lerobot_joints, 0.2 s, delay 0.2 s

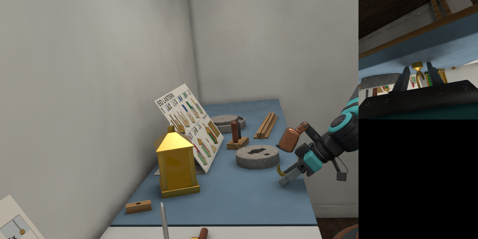R joints -80 -15 130 -59 59 99, 304 440 18, 77 16 -61, -20 98 0, 44. Camera -48 1392 445, 58 -78 -21, -81 -57 -13
{"j1.pos": -80.1, "j2.pos": -14.6, "j3.pos": 129.6, "j4.pos": -59.4, "j5.pos": 58.7, "j6.pos": 98.8, "grip.pos": 40}

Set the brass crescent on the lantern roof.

{"j1.pos": -80.0, "j2.pos": -14.6, "j3.pos": 129.5, "j4.pos": -59.3, "j5.pos": 58.7, "j6.pos": 98.6, "grip.pos": 0}
